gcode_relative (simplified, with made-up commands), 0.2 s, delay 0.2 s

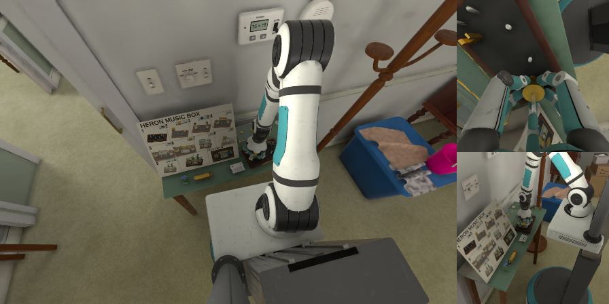R 418 -65 55, 0 0 -100, -24 97 0, 33, tips 0 -21 146, 22 -6 146, 15 22 147, -15 22 147, -23 -7 146. Camera 6 174 915, 46 -10 -88, -21 -98 0

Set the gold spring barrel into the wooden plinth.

G91 G1 X0.2 Y1.4 Z0.0 A0.0 B0.0 C0.0 S18.2
